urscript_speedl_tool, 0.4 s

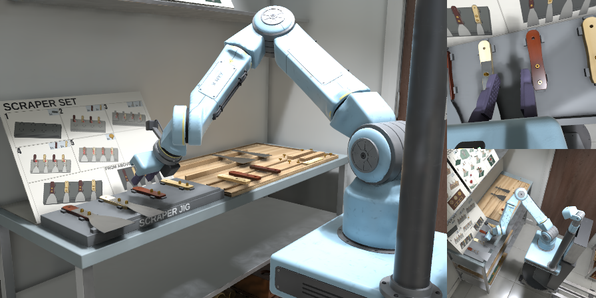R -182 280 1035, -54 71 45, 64 0 77, 32. Base. Camera 363, 0 20 98, 100 0 0

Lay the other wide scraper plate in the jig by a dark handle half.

speedl(in_tool([0.049, 0.224, 0.048, 0.00, 0.00, 0.00]), a=5)
rq_move(140)
set_base([0.000, 0.000, 0.000])
